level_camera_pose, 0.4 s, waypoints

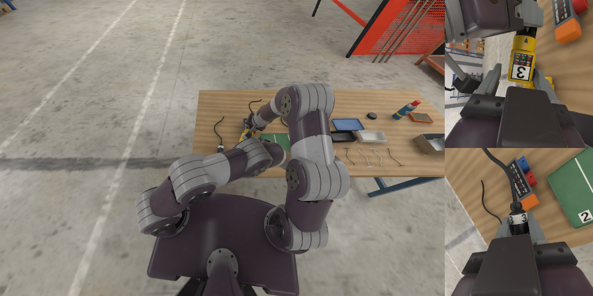R 160 646 537, -9 89 45, 90 26 -34, 39. L 134 639 428, -56 44 70, 47 87 -17, 72. Camera 1686, 0 85 52, 100 0 0
R540662384491589545590526466039 L533660357444544570547587483072

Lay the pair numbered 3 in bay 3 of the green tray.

R549659385491590542593523470000 L536657345445546569550585483072
